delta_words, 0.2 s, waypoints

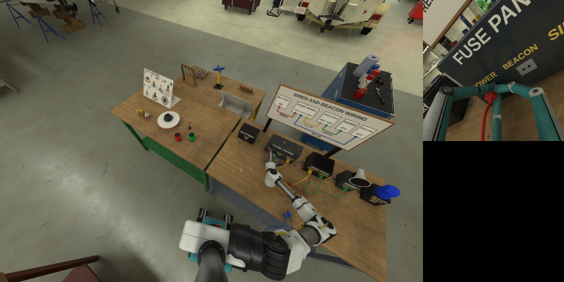R 504 1075 576, 29 25 93, 22 92 -32, 5, tips 0 -7 197, 5 4 197, -6 12 199. Base. Camera 1123, 0 84 54, 100 0 0

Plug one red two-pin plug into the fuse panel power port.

R right 2 away 10 tipaway 0 open 35t500527489i470482483m531473481 B500500500
